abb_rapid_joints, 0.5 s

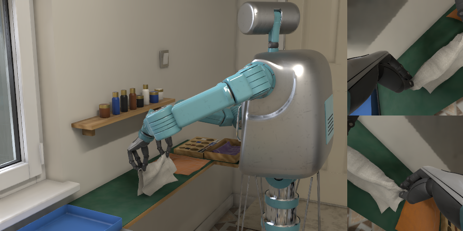R joints 44 6 -51 85 11 -87 49, 520 -32 116, -13 -1 -99, 99 -1 -13, 0, tips 15 43 123, 25 52 125, 5 53 124. L joints 67 37 -83 95 39 -67 65, 529 165 116, -13 1 -99, -99 1 13, 0, tips 15 -30 124, 20 -43 123, 5 -45 125. Torso joints 338. Base. Camera -347 1523 678, 46 -86 -21, -88 -47 -1
T_ROB_R: MoveAbsJ [44.3,6.3,-50.5,85.5,10.7,-86.9,49.3], vmax, fine, tool0;
T_ROB_R: g_MoveTo 0.0;
T_ROB_R: Set_thumb [15.4,43.4,122.7];
T_ROB_R: Set_index [25.4,52.1,125.4];
T_ROB_R: Set_middle [4.6,52.6,124.2];
T_ROB_L: MoveAbsJ [67.3,37.0,-83.3,94.9,39.2,-67.2,65.4], vmax, fine, tool0;
T_ROB_L: g_MoveTo 0.0;
T_ROB_L: Set_thumb [15.0,-29.9,124.1];
T_ROB_L: Set_index [20.4,-43.3,123.1];
T_ROB_L: Set_middle [4.6,-45.1,124.7];
Set_torso [337.8];
Set_base [0.0,0.0,0.0];

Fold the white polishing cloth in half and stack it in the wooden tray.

T_ROB_R: MoveAbsJ [47.6,2.3,-49.5,68.5,12.5,-76.5,45.7], vmax, fine, tool0;
T_ROB_R: Set_thumb [18.2,64.7,112.3];
T_ROB_R: Set_index [19.1,35.2,117.1];
T_ROB_R: Set_middle [4.9,45.2,120.6];
T_ROB_L: MoveAbsJ [66.6,30.3,-83.1,78.4,43.3,-60.6,57.3], vmax, fine, tool0;
T_ROB_L: Set_thumb [16.0,-38.8,122.0];
T_ROB_L: Set_index [19.8,-40.9,121.6];
T_ROB_L: Set_middle [4.7,-44.0,123.9];
Set_base [-0.1,-0.1,0.0];
